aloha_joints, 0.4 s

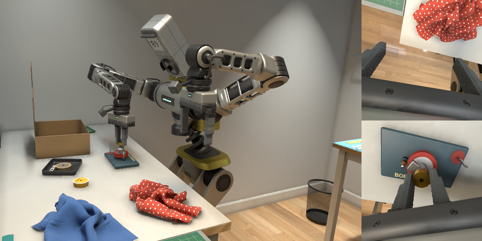R joints 108 19 -99 118 -76 80 -107, 313 -14 85, 0 0 -100, 39 -92 0, 25. L joints 25 126 -16 101 124 -96 0, 280 485 249, 0 0 -100, 0 -100 0, 110. Torso joints 320. Base. Camera 736 1173 477, -50 -84 -23, -86 50 5
[0.444, 2.194, -0.280, 1.760, 2.165, -1.678, -0.005, 1.00, 1.881, 0.327, -1.721, 2.056, -1.333, 1.395, -1.859, 0.23, 0.320, 0.000, 0.000, 0.000]

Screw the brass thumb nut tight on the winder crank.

[0.444, 2.193, -0.281, 1.761, 2.165, -1.677, -0.005, 1.00, 1.964, 0.308, -1.803, 2.054, -1.282, 1.313, -0.965, 0.00, 0.321, 0.000, 0.000, 0.000]
